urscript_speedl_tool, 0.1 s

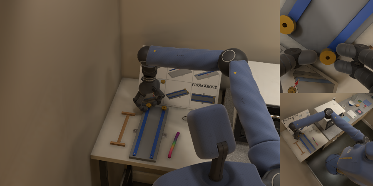R 48 1501 1731, 0 100 1, -91 1 -41, 29, tips 0 -26 158, 15 25 160, -15 25 160. Base. Camera 1527, 0 63 78, 100 0 0

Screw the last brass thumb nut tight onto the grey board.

speedl(in_tool([0.000, 0.000, 0.000, 0.02, -0.01, -2.02]), a=5)
rq_move(207)
set_thumb([0.000, 0.000, 0.000])
set_index([0.000, 0.000, 0.000])
set_middle([0.000, 0.000, 0.000])
set_base([0.000, 0.000, 0.00])
